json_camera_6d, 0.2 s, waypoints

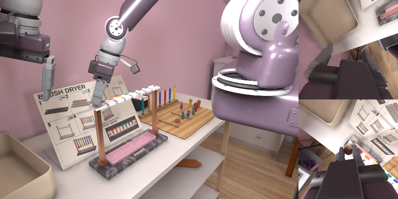R -167 -2 610, -33 90 28, -13 -34 93, 28. L -276 -20 408, -24 90 36, 95 16 25, 94. Base. Camera 486, -1 -94 -35
{"right": {"position": [-0.167, -0.002, 0.610], "rotation": [-0.935, -0.272, -0.227, -0.127, -0.341, 0.931], "gripper": 0.028}, "left": {"position": [-0.276, -0.020, 0.408], "rotation": [-0.171, -0.409, 0.896, 0.954, 0.158, 0.253], "gripper": 0.094}, "base": [0.000, 0.000, 0.000]}

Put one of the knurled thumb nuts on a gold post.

{"right": {"position": [-0.167, 0.000, 0.611], "rotation": [-0.935, -0.273, -0.227, -0.127, -0.341, 0.931], "gripper": 0.042}, "left": {"position": [-0.276, -0.021, 0.408], "rotation": [-0.171, -0.408, 0.897, 0.954, 0.158, 0.253], "gripper": 0.094}, "base": [0.000, 0.000, 0.000]}
